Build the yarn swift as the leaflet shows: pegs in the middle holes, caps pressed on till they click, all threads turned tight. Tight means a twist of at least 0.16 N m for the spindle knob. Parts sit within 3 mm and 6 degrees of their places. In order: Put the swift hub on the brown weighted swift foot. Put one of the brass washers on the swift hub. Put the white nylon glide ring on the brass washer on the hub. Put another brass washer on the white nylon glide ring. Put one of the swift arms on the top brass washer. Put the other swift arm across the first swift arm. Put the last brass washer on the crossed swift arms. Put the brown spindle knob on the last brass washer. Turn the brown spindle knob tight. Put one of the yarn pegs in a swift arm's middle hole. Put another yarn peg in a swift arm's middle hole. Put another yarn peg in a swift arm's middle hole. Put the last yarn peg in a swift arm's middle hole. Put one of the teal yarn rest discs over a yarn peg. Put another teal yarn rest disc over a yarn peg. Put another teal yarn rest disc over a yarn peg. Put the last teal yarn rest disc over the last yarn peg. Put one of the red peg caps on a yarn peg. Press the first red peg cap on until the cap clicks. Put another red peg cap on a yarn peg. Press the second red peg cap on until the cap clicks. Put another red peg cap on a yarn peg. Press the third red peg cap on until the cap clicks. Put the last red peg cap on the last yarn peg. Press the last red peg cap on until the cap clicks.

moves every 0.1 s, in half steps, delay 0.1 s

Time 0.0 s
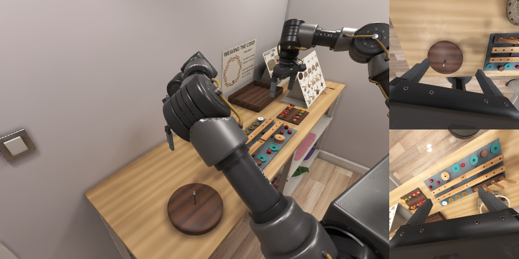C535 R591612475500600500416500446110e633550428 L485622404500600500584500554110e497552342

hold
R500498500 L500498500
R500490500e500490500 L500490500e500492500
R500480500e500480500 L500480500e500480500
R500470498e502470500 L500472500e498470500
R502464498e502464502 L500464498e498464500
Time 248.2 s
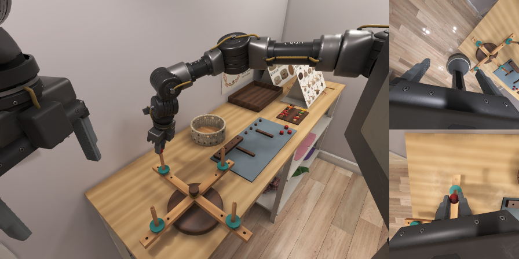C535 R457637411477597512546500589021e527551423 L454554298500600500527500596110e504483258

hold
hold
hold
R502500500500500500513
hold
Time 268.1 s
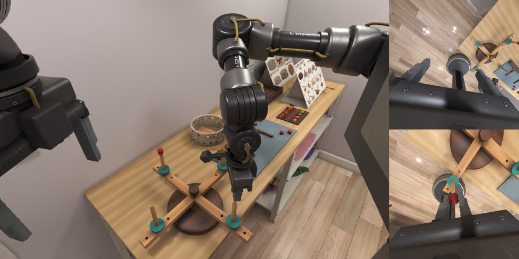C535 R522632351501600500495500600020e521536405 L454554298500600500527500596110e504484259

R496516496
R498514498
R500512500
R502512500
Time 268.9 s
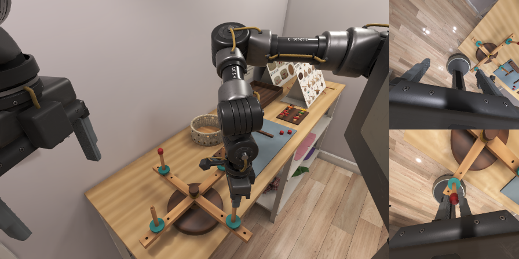C535 R521637351500600500495500600020e521541405 L454554298500600500527500596110e504484259

R500508500
hold
hold
R500500500500500500513
hold
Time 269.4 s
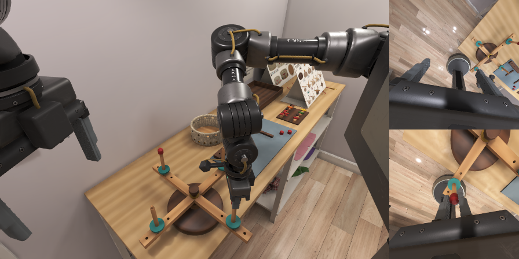C535 R521638351500600500495500600020e521542404 L454554298500600500527500596110e504484259

hold
hold
R502498500
R502486500
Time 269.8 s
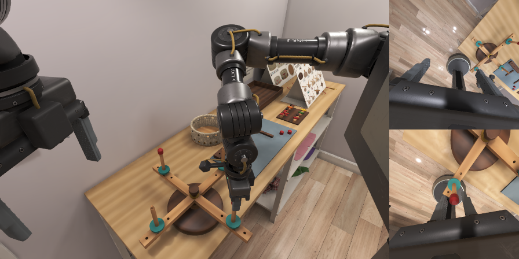C535 R521638351500600500495500600033e521542404 L454554298500600500527500596110e504484259

R502472500
R502466500
R502470500
R502482500
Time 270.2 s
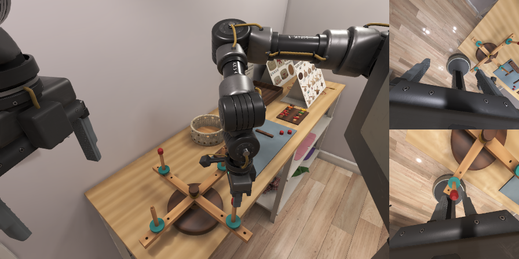C535 R522632350500600500495500600033e521537405 L454554298500600500527500596110e504484259

hold
hold
hold
R500500500500500500466
hold
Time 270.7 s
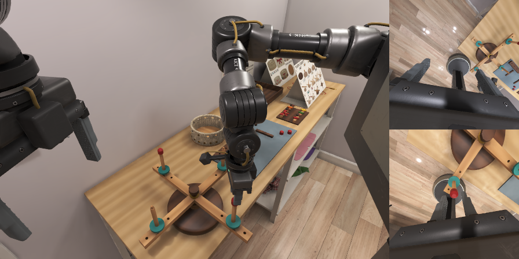C535 R522632351500600500495500600033e521537405 L454554298500600500527500596110e504484259

hold
hold
hold
hold
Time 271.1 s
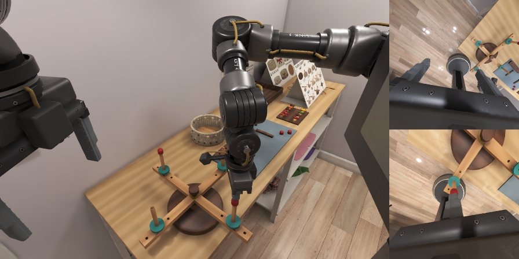C535 R522632351500600500495500600000e521537405 L454554298500600500527500596110e504484259

R500504500
R500512500
R500520500
R500522500
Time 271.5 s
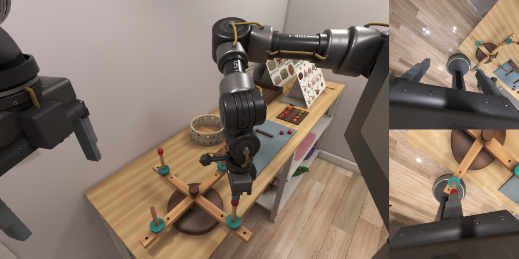C535 R522634351500600500495500600000e521539405 L454554298500600500527500596110e504484259

R502522500
R502522500
R500522500
R500524502
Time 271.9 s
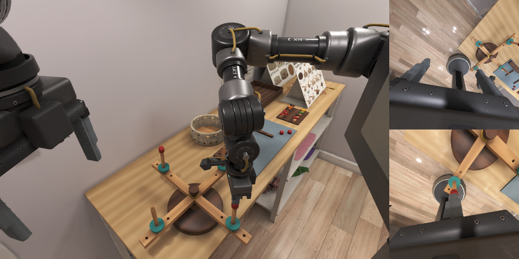C535 R522637350500600500495500600000e521541405 L455554298500600500527500596110e504484259

R500524504
R500526504
hold
R498524506
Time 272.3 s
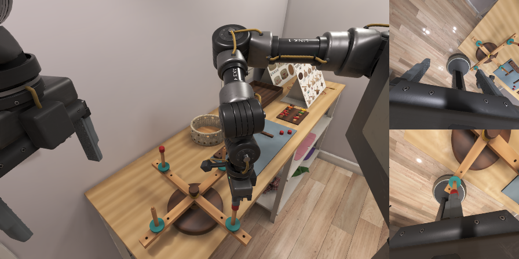C535 R522638350500600500495500600000e521542404 L455554297500600500527500596110e504484259

R498516506
R498506506e500498496
R498494506e500484500
R500486504
R500478502
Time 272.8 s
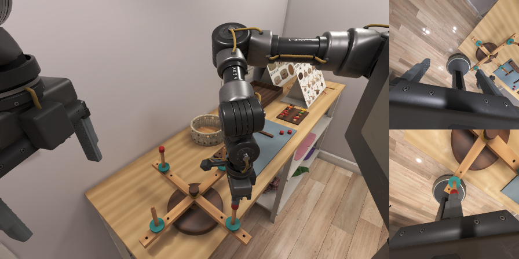C535 R522636350500600500495500600000e521539404 L454554298500600500527500596110e504484259

R502476500
R502478500
R502488500
hold
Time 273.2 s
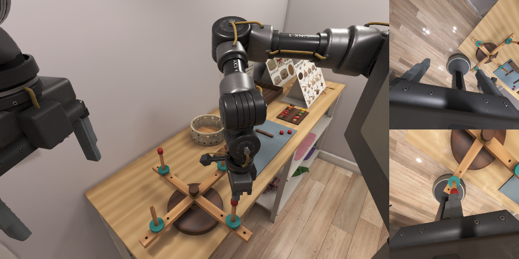C535 R522632351500600500495500600000e521536405 L454554298500600500527500596110e504484259

R498500500
hold
R500500500500500500536
hold
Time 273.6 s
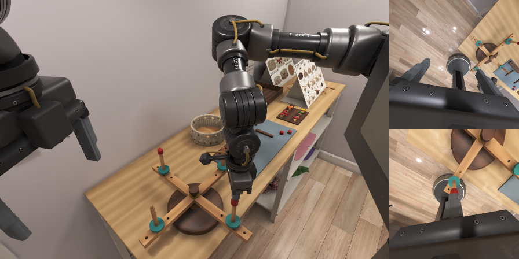C535 R522632351500600500495500600000e521536405 L454554298500600500527500596110e504484259

hold
hold
hold
hold
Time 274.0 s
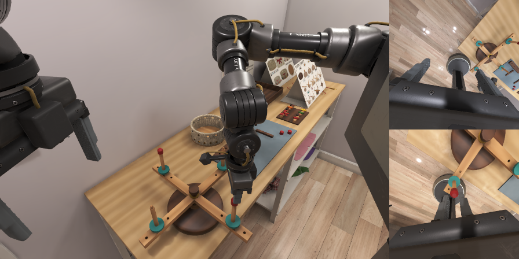C535 R522632351500600500495500600036e521536405 L454554298500600500527500596110e504484259

R500504500
R500516500
R500530500
R500532500
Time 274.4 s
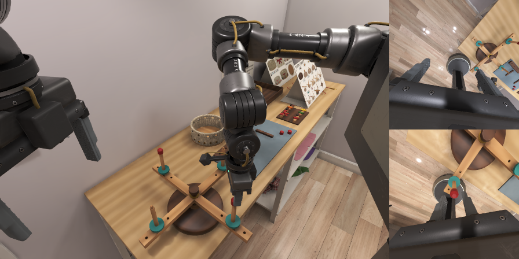C535 R522634351500600500495500600036e521539405 L454554298500600500527500596110e504484259

R500526500
R500514500
hold
hold
